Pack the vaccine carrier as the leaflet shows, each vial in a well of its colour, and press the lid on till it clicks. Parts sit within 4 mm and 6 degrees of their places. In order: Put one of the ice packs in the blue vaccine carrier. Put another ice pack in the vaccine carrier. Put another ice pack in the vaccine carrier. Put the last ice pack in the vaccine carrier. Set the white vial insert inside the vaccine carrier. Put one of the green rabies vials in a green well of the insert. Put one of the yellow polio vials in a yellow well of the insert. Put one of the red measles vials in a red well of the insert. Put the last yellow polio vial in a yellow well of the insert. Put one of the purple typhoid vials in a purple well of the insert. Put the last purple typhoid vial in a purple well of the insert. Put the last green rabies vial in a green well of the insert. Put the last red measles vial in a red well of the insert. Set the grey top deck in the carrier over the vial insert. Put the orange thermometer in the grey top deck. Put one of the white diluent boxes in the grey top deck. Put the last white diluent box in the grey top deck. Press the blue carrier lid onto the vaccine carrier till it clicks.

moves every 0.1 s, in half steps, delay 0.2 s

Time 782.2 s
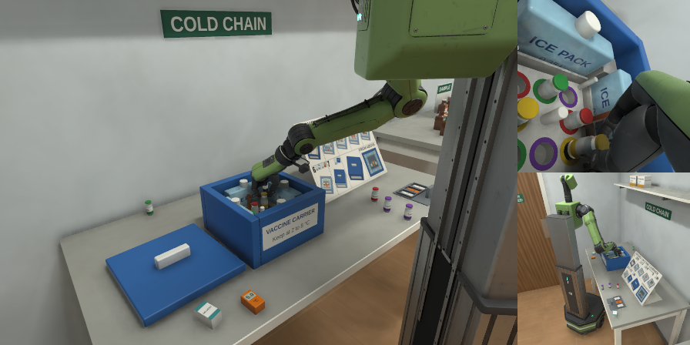C522 R502610473498594533400499497007t515531624i515562625m506545562r489544555e594536462

R499522498
R500514500
hold
R500500500
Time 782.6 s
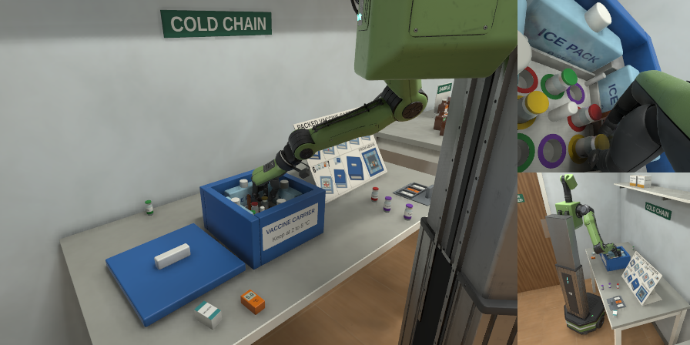C522 R501614473498594533400499497007t515531624i515562625m506545562r489544555e593538460

hold
Rt500508498i501492498
Rt500503499i500497499
R500502500t500499500i500501500
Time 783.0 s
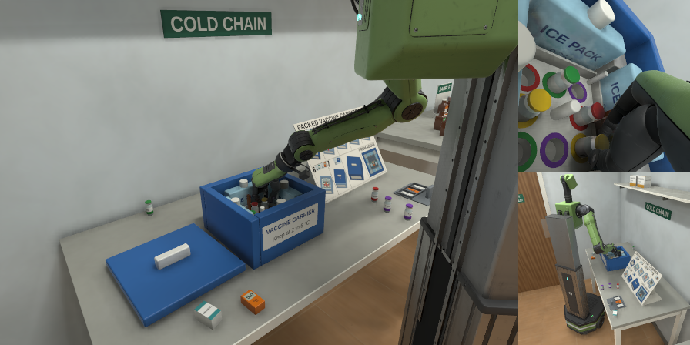C522 R501615473498594533400499497007t515531624i515562625m506545562r489544555e593538460

Rt500498500i500502500
Rt500497500i500503500
Rt500496500i500504500
R500498500i500503500m500500502r500499502
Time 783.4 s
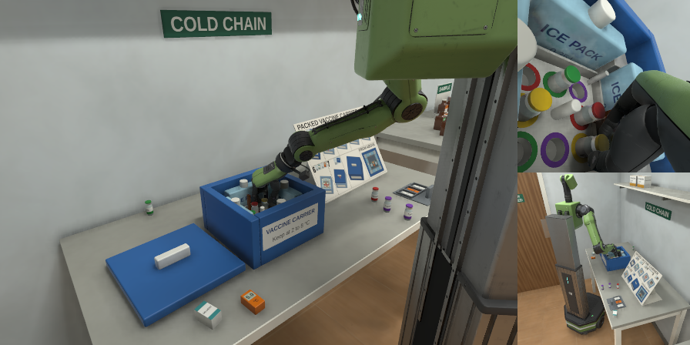C522 R502615473498594533400499497011t515529624i515565625m506545562r489544555e593539460

R500486500m500499506r500499505
R501472497498502501500t500496500i500503500
R498458486489512505500t500496500i500503500m500499504r500499505
R499450474478524510500m500500502r501499505
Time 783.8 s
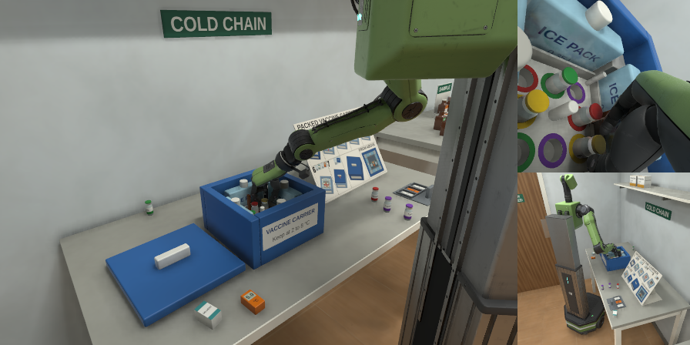C522 R501612473498594533400499497016t515525624i515569625m506544567r489543559e594537461

R507448473469536509500i500501500m500500502r501499504
R517450479466544507500m500500502r500499503
R526456489470544502500m500500502r500499502
R531464497477538497500m500500502
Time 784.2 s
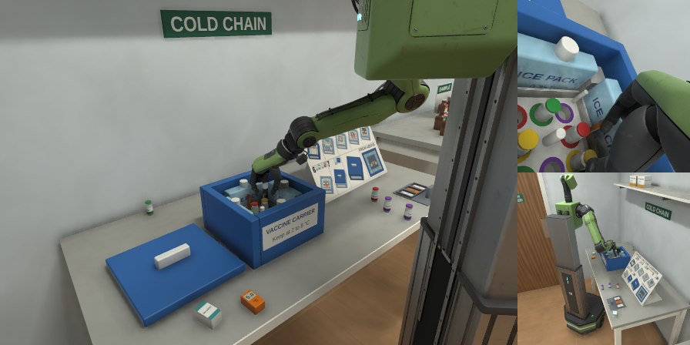C522 R503602467498599514402495521020t515522624i515571625m506544570r490541565e597531467

R536470501484536494500m500500502
R538472501488534492500m500500502
R538476502492532493500m500500502
R539478504494534492500
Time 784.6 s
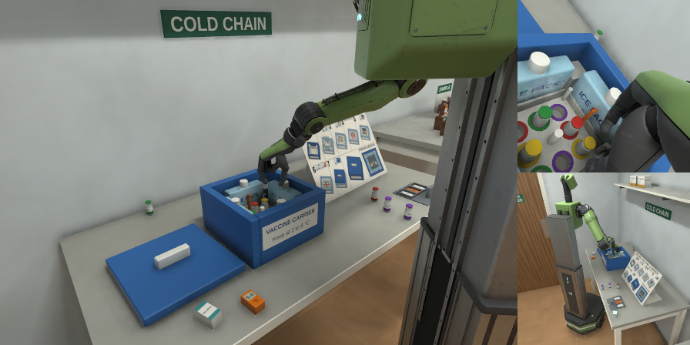C522 R510595467503600501412502547020t515522624i515571625m506544572r490540566e599523475

R541482508494536492500
R542486510497536493500
R542490512497538493500
R544490511499540494500
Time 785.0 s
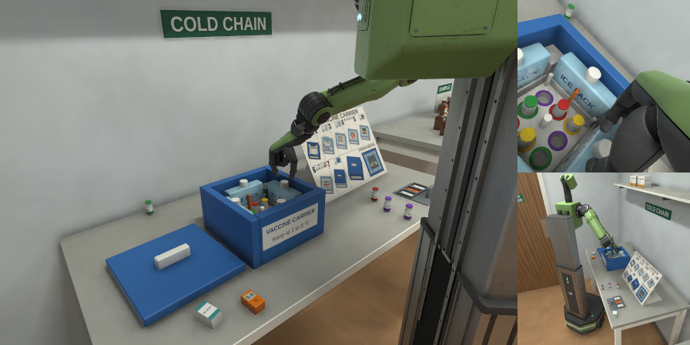C522 R517591468507600496424508565020t515522624i515571625m506544574r490540566e599518479

R549492511499542494500
R551496512501542493500
R557506514500546496500
R561514514501550497500
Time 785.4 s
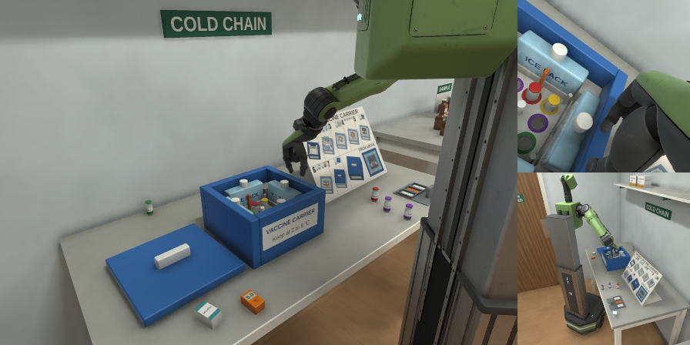C522 R529589471510599493450512586020t515522624i515571625m506544574r490540566e601513481

R567522514501552497500
R572528514501552497500
R576532514502552499500
R580534512504552498500
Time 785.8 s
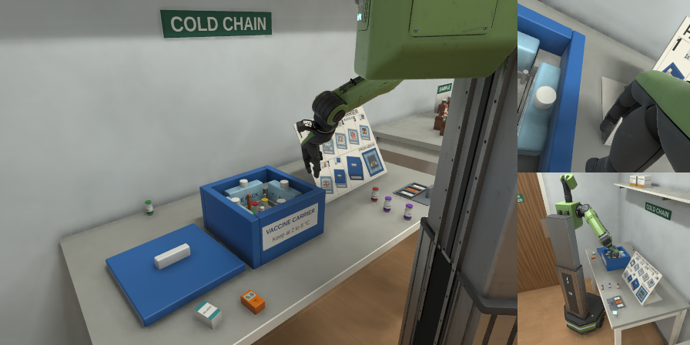C522 R542593474508599489484512598020t515522624i515571625m506544574r490540566e605511479

R585536512505552498500
R593540511506550495500
R602542511507546492500
R608544511508542490500
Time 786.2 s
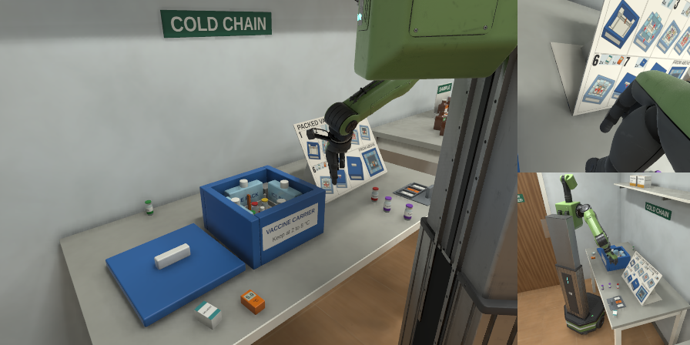C522 R560601476506599490521508597020t515522624i515571625m507544574r490540566e612511473

R607540509507534486500
R597536507505524482500
R571524503502514486500
R542514501500506491500
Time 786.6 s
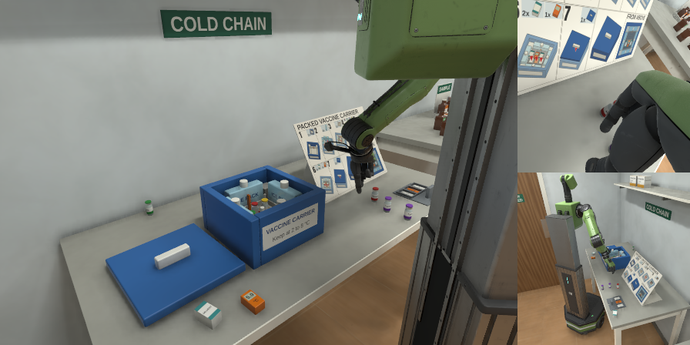C522 R582609478513599493545500589020t515522624i515571625m506544574r490540566e618512466

R520506500499502494500
hold
R500500500
R498500501500500500500
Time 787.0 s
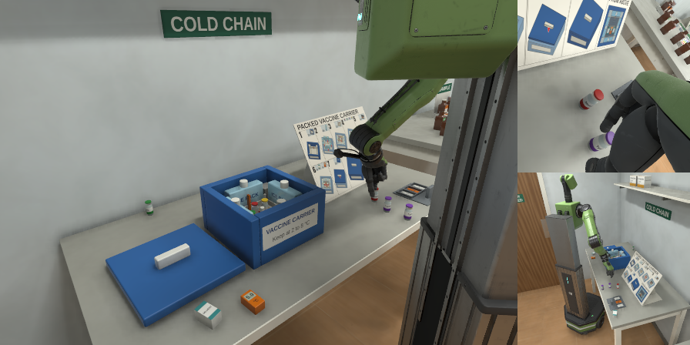C522 R588611478517598493548498588020t515522624i515571625m506544574r490540566e619512464

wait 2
B500500495
B500500482
R502500499 B500500463
B500500447
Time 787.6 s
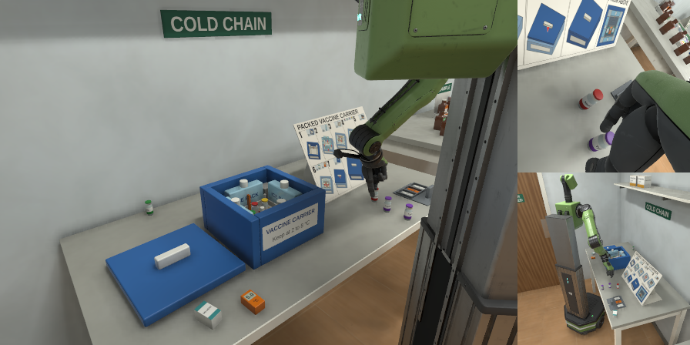C522 R589611478517598493548498587020t515522624i515571625m506544574r490540566e619512464

B500500438
B500500438
R502498499 B500500445
B500500458
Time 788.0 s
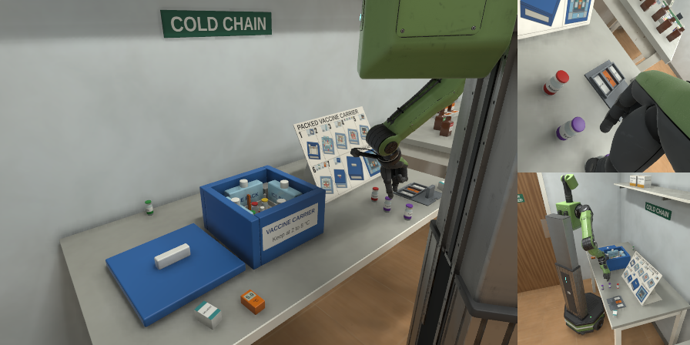C522 R605612474516598490561498579020t515522624i515571625m506544574r490540566e631512457

R498500501 B500500477
R496500502
hold
hold
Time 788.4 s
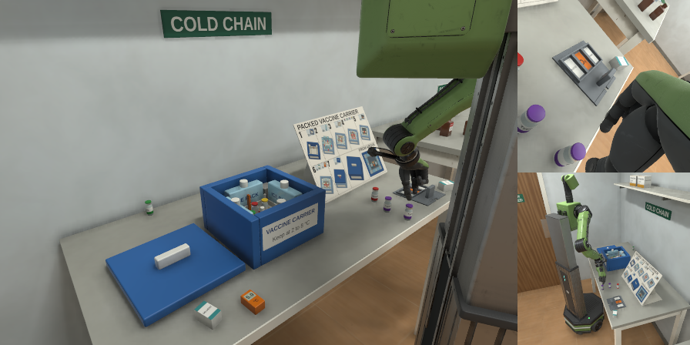C522 R615611470515598489569498572020t515522624i515571625m506544574r490540566e640512449

hold
hold
R500502500
R500510500
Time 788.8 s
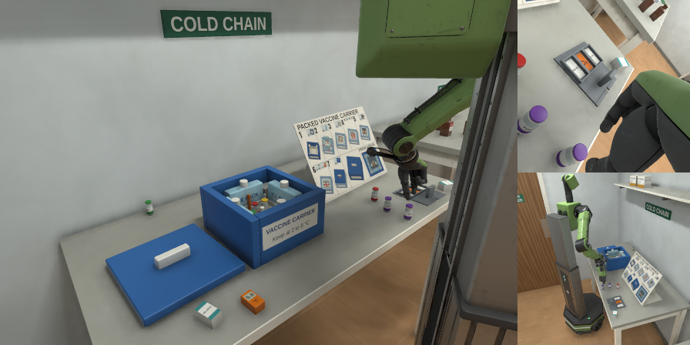C522 R614611471515598489569498572020t515522624i515571625m506544574r490540566e640512449

R500522500498502501500
R499536498498504501500
R500542500497504499500t501504500i500496500
R500536500498504501500t501505500i500495500
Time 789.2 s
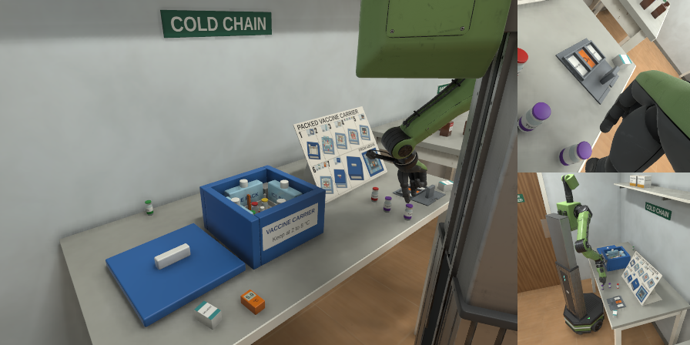C522 R614616471515598488570499571020t515522624i515571625m506544574r490540566e639515447

R500526500498502501500t500505500i500495500
R500514500t500504500i500495500
Rt500504500i500495500
Rt500504500i500495500
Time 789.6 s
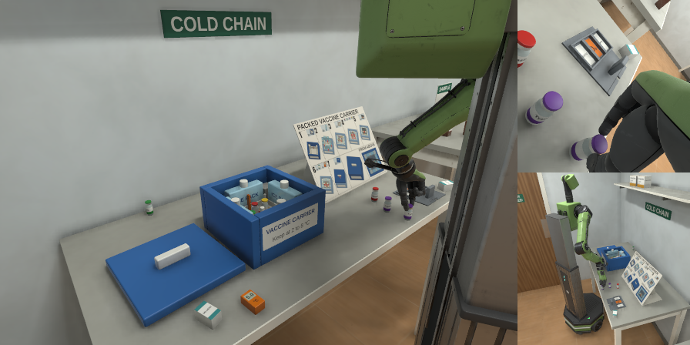C522 R614622471514598486571500570012t515528624i515566626m507544574r490540566e637520444

Rt499504500i500494500
Rt500502499i500496499
Rt500507498i501493497m500500498r500500498
Rt501511497i502489496m500500497r500500497
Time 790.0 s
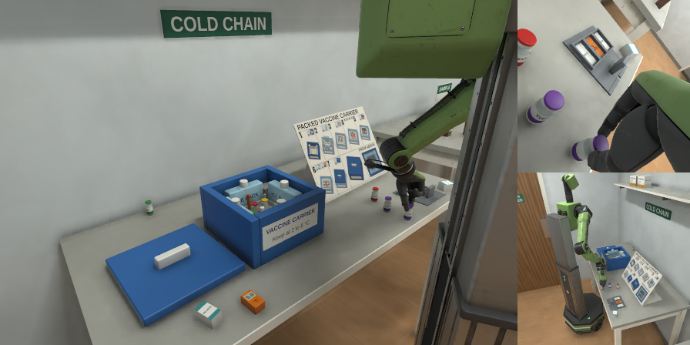C522 R614622471514598486571500570008t515530625i515562626m507544574r490540566e637520444

Rt501511497m500500497r500500497
R499498498t501512497m500500497r500500497
R497488499m500500497r500500497
R496474500502496499500m500500497r500500497
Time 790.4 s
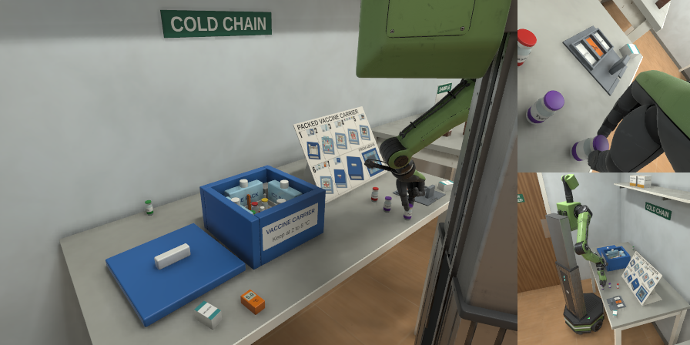C522 R614622471514598486571500570007t515530624i516561625m507544570r490541562e637520444

R478458505500488500500
R457446511500480500500m500500497r500501497
R426434520498472501500
R405428523497466499500m500500497r500501498
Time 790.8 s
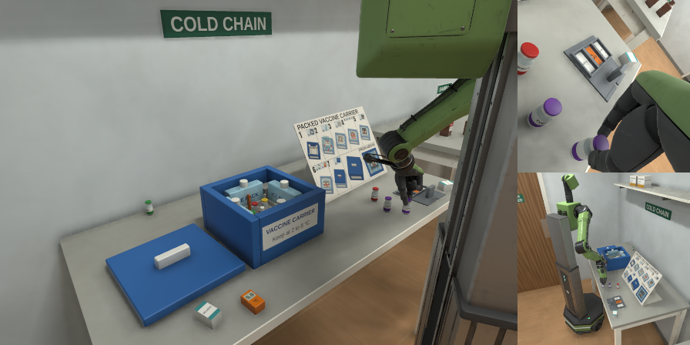C522 R611615471515598487567500574007t515531624i516562625m507544567r490541559e638517446

R393424526498462501500
R391426527498460501500m500501498r500501499
R391428525498454501500
R390430523498450501500
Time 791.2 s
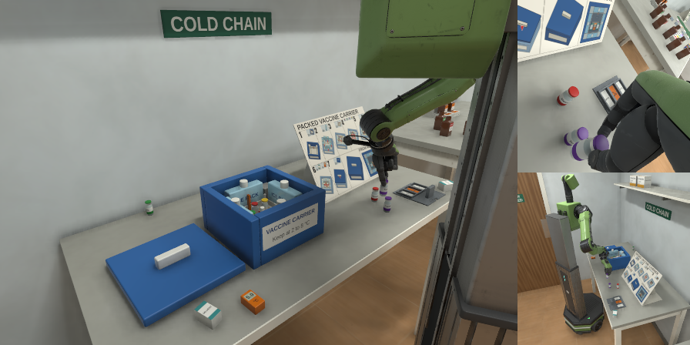C522 R592600476517598490547501588007t515531624i516562625m507544564r490542557e636514456

R394436517496448502500
R399444510496448502500
R409452503496446502500
R418460497496446502500
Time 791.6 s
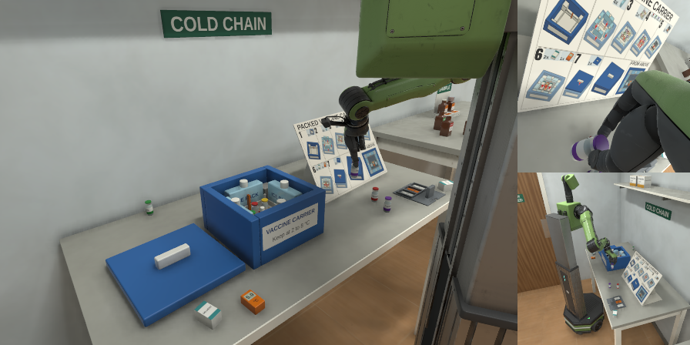C522 R569586481520598494513503599008t515531624i516562625m507545563r490543556e628516466

R426470492496446502500
R432478489496446502500
R437484487498446501500
R441488485498448501500
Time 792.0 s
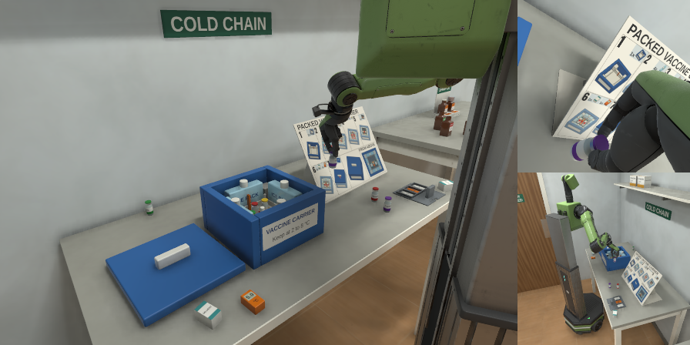C522 R553579480521598499474506596008t515531624i516562625m507545563r490543556e623519470

R444492483499452503500
R446496483501454502500
R447500480502456504500
R451504478503458503500
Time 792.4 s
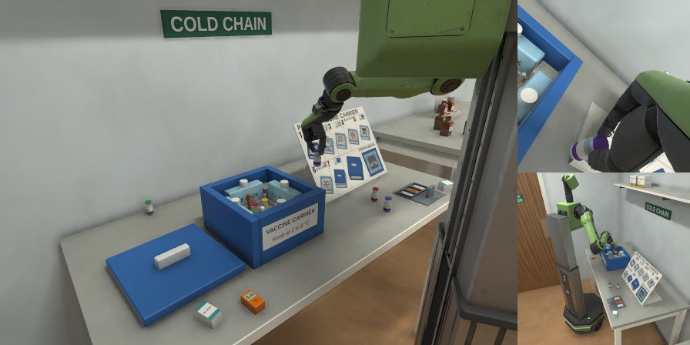C522 R539576477519598507438506578008t515531624i516562625m507545563r490543556e619525467

R452508476503460503500
R448510473504462505500
R443514466502464505500
R441518461502466505500
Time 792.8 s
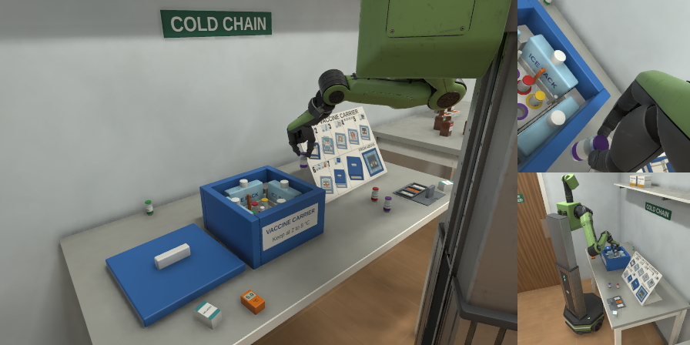C522 R530577474514598513420504560008t515531624i516562625m507545563r490543556e617531461

R435528459502470505500t502511497m500500499r500501499
R432540460500474504500
R438560473501478502500
R451580489502482499500
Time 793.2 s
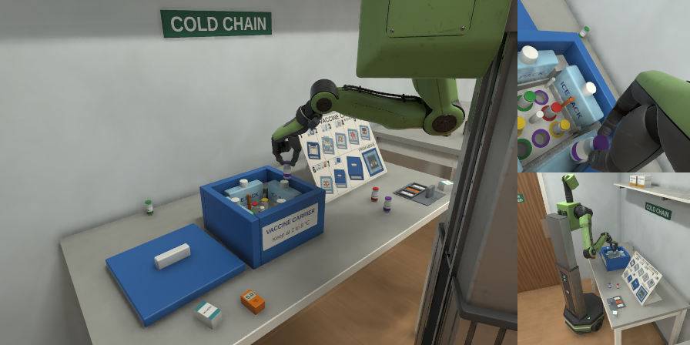C522 R515584465507598517408499538008t516531624i516562625m507545563r490543556e606547440

R469596503503486497500
R483598510501492497500
R492578510
R496550506
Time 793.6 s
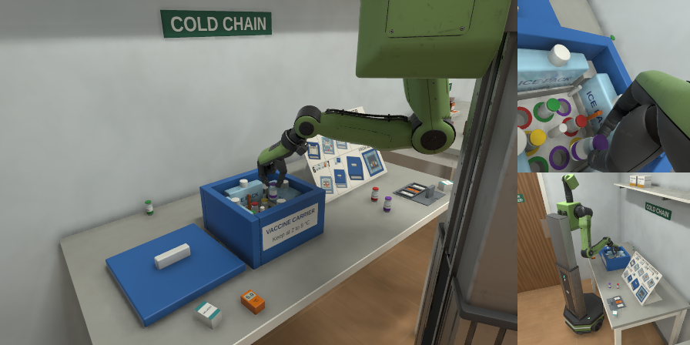C522 R507599465506598519404501529008t516531624i516562625m507545562r490544555e599551432

R499522503
hold
hold
hold
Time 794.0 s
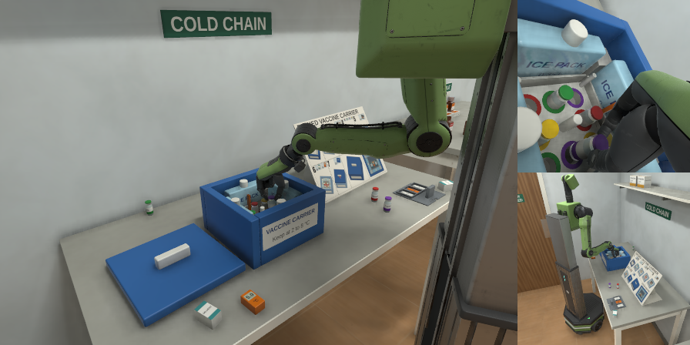C522 R507609466506598519404501528008t516531624i516562625m507545562r490544555e597552431

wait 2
R500504500
R502510499
R502514499
R500516500
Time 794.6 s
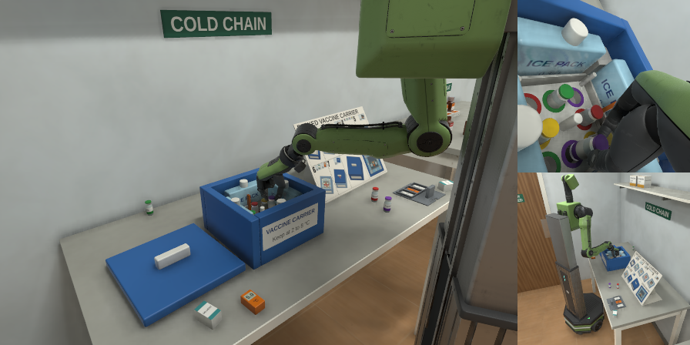C522 R507610466506598519404501528008t516531624i516562625m507545562r490544555e597552431

R500520500500500500500
R499522498
hold
R500504500
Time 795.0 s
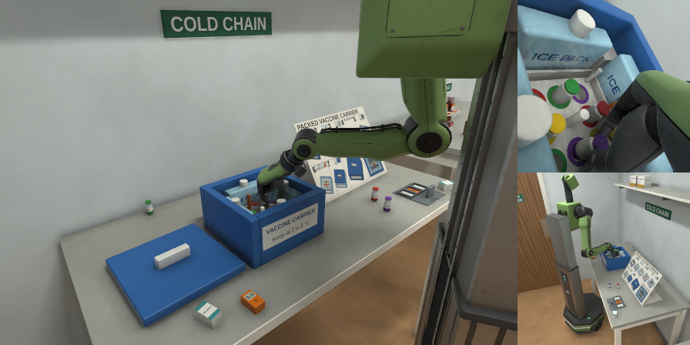C522 R507614466506598519404501528008t516531624i516562625m507545562r490544555e596552431

hold
hold
R500502500t500509498i501492498
Rt500503499i500497499
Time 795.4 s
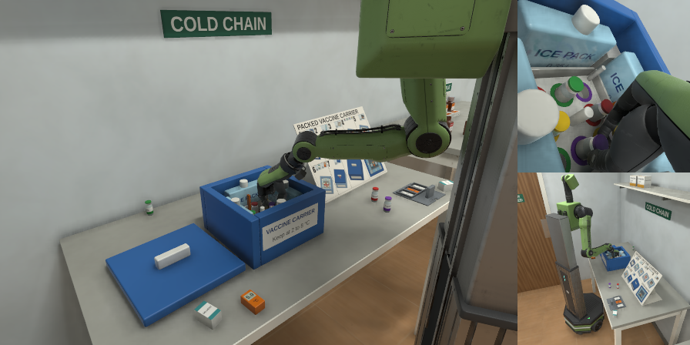C522 R507614466506598519404500528008t516531624i516562625m507545562r490544555e596553430

Rt500499500i500501500
Rt500498500i500502500
Rt500497500i500503500
R500498500t500496500i500504500
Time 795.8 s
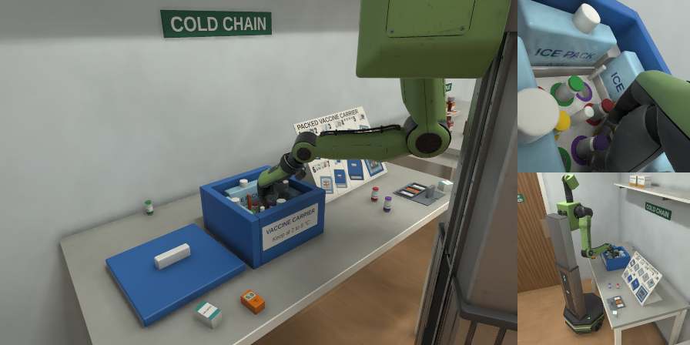C522 R507614466506598519404501528010t516529624i515563625m507545562r490544555e596553430

R500486500m500500502r500499502
R499470498500502500500t500497500i500503500m500498507r500498506
R499456492492514506500t500496500i500504500m500498507r500497506
R501446487483528510500m499499507r500498506
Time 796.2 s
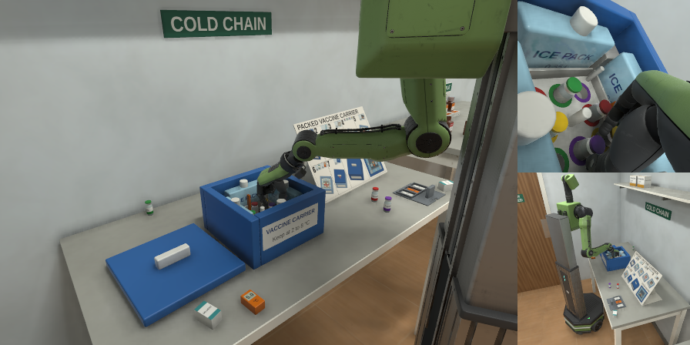C522 R507613466506598519404501528016t516526624i515567626m507545564r490543557e596552431

R515440489478536510500m499500505r500499505
R532438494478540505500m500500502
R548444500481540502500m500500502
R555452506484538498500r500500501
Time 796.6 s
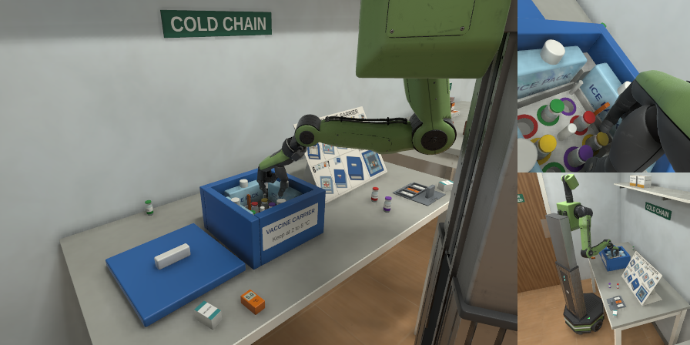C522 R510600463503600504413500550020t516522624i515571626m506543572r490540565e602550433

R557462510487536495500
R554472513490536493500
R556480517490536493500
R556486517493538494500
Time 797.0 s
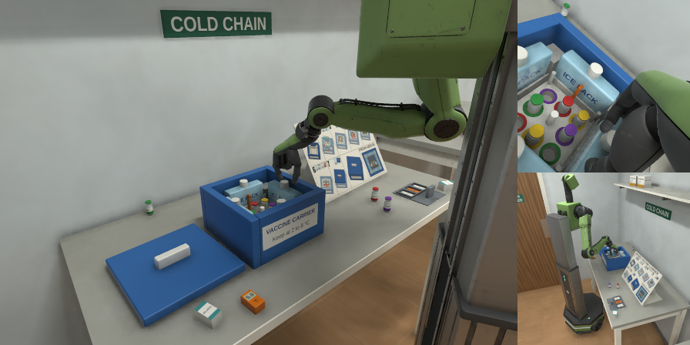C522 R521591465504600493430508571020t516522624i515571626m506543574r490540566e610544442

R557492518493542494500
R556498517493544494500
R558504516493548494500
R558506516496548495500
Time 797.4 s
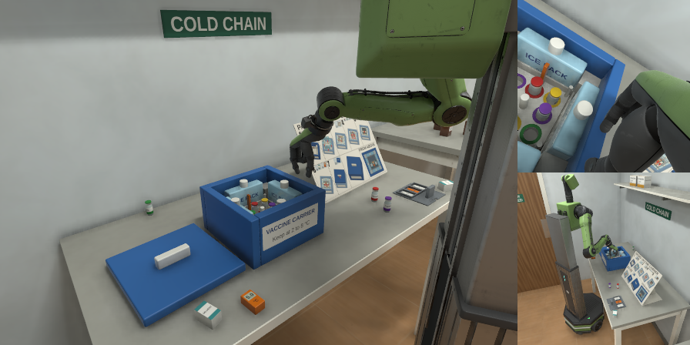C522 R533589468505599486454515588020t516522624i515571626m506543574r490540566e617537450

R560508517498550495500
R562508516498552496500
R564510515501554497500
R566512516504554498500
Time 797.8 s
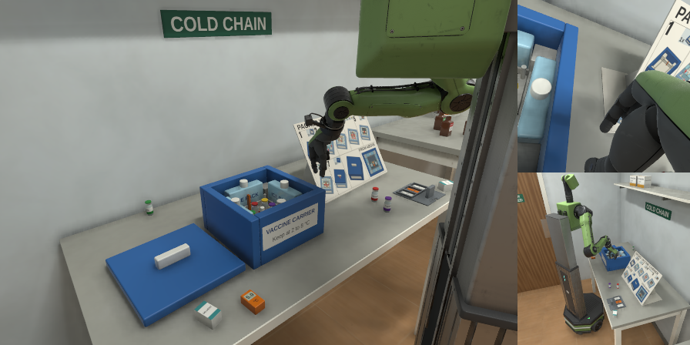C522 R546591471502598482488518598020t516522624i515571626m506543574r490540566e622531454

R568514515506556499500
R573516516506556499500
R579520515509558500500
R584522515511556500500
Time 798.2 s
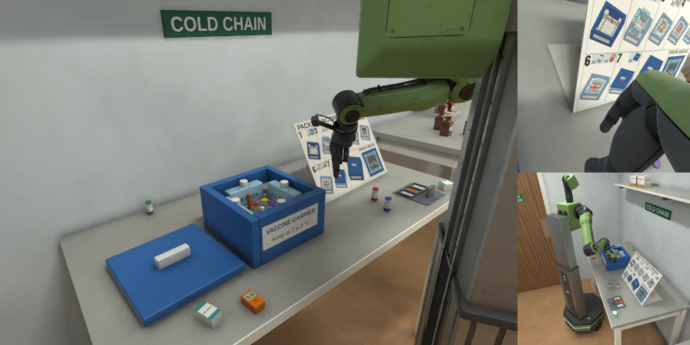C522 R560594474496599486528515595020t516522624i515571626m506543574r490540566e627525457

R589526517513556499500
R593532517514556498500
R598540517517558499500
R600544517520558500500
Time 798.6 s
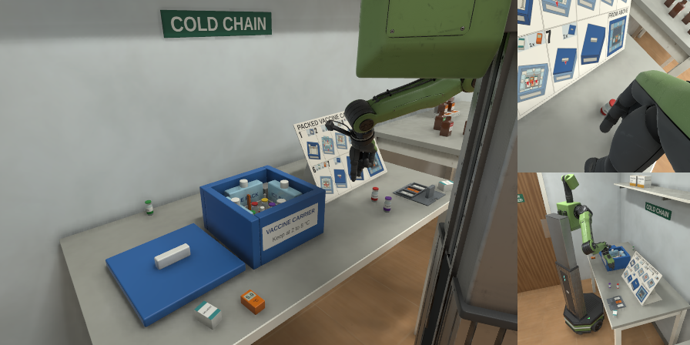C522 R578599478493600498563506577020t516522624i515571626m506543574r490540566e632519457

R596546518521556504500
R584544517522554505500
R563532513520542504500
R540520506515530504500
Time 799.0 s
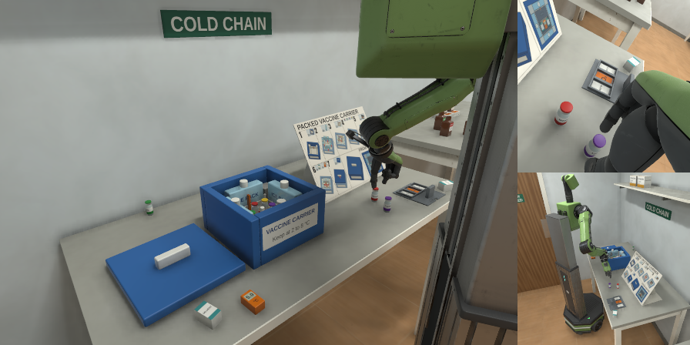C522 R598609482493599515588499547020t516522624i515571626m506543574r490540566e635517453

R519508503
hold
R500500500500500500500
hold
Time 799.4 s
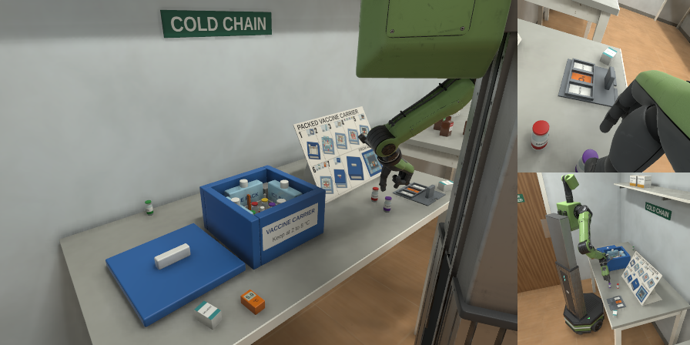C522 R603611483494597523594498534020t516522624i515571626m506543574r490540566e635518451

R498502501
R498510501
R497522499497502499500
R499534498496504500500
R498542501496504502500t500504500i500495500
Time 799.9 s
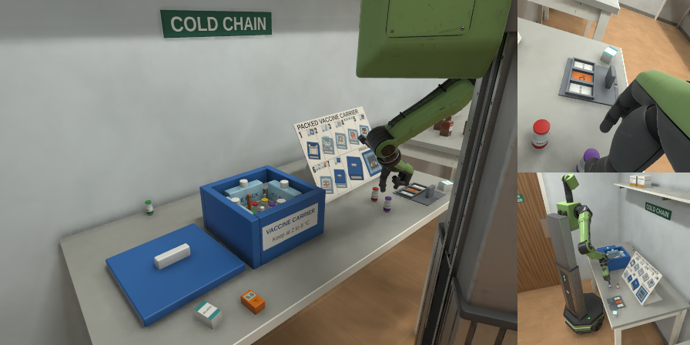C522 R603614484494597522594498533020t516522624i515571626m506543574r490540566e634520450

R500538500496504502500t500505500
R500526500t499505500i499494500
R500512500t500504500i500494500
Rt499504500i500494500
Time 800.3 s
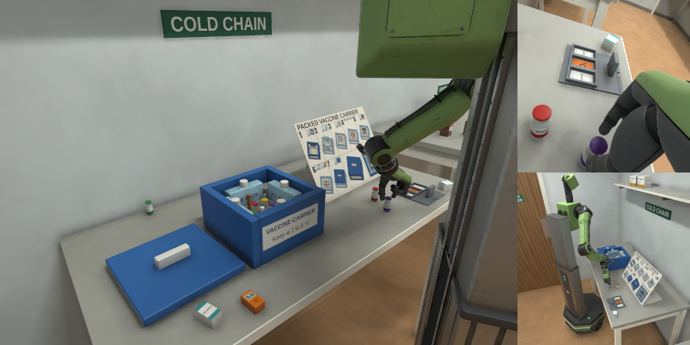C522 R603621484494598520595500531013t515526624i515567626m506543574r490540566e631525447

Rt500504500i501494500
R499500498t500502500i500498500
Rt501504499i501495498
Rt501508498i501491497m500500498r500500497
